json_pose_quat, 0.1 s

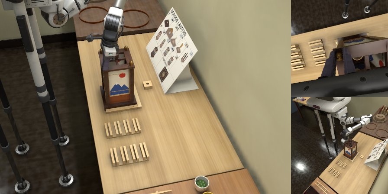R 427 -271 273, -20 -1 -98, -1 100 -1, 17. Base. Camera 294 -1493 1275, 18 69 -70, 97 -24 2
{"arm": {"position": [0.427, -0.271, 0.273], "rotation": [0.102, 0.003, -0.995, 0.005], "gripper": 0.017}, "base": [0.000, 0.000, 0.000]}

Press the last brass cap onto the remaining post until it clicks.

{"arm": {"gripper": 0.034}}
